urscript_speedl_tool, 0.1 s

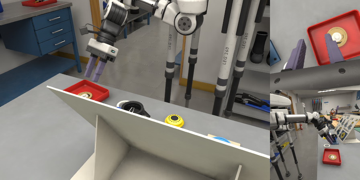R -161 350 655, -41 83 -39, -68 1 73, 38. Camera 462, -1 53 85, 100 3 0

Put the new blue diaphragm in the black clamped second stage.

speedl(in_tool([-0.040, -0.229, -0.026, 0.22, 0.00, -0.34]), a=5)
rq_move(168)
